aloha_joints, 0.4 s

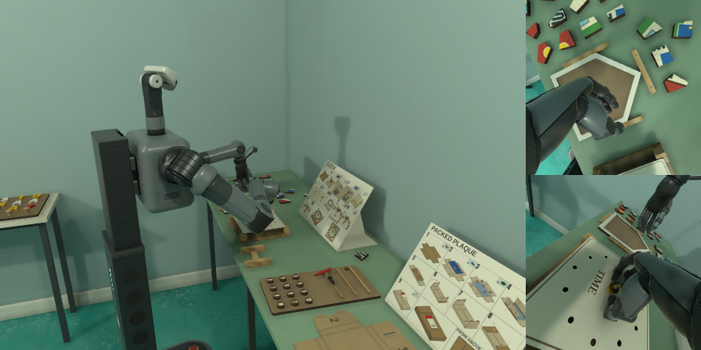R joints 42 23 -61 92 58 -55 -13, 504 98 41, -4 1 -100, 23 97 0, 15, tips 17 24 107, 26 68 109, 6 44 75, -13 40 67. L joints 24 46 -13 87 56 -92 104, 600 355 108, 9 -71 -70, -8 -71 70, 29, tips 17 -24 124, 26 -69 125, 6 -70 125, -15 -70 121. Torso joints 707. Base. Camera -291 -1381 830, 46 83 -32, 87 -49 -2
[0.414, 0.804, -0.222, 1.511, 0.978, -1.611, 1.815, 0.30, 0.017, -0.024, 0.124, 0.026, -0.069, 0.125, 0.006, -0.070, 0.125, -0.015, -0.070, 0.121, 0.740, 0.408, -1.059, 1.599, 1.014, -0.959, -0.224, 0.16, 0.017, 0.024, 0.107, 0.026, 0.068, 0.109, 0.006, 0.044, 0.075, -0.013, 0.040, 0.067, 0.707, 0.000, 0.000, 0.000]

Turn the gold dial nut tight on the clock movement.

[0.414, 0.803, -0.223, 1.510, 0.978, -1.610, 1.815, 0.30, 0.017, -0.024, 0.124, 0.026, -0.070, 0.125, 0.006, -0.070, 0.124, -0.015, -0.070, 0.121, 0.667, 0.351, -0.971, 1.587, 0.952, -1.030, -0.280, 0.16, 0.017, 0.024, 0.107, 0.026, 0.068, 0.109, 0.006, 0.044, 0.075, -0.013, 0.040, 0.067, 0.707, 0.000, 0.000, 0.000]
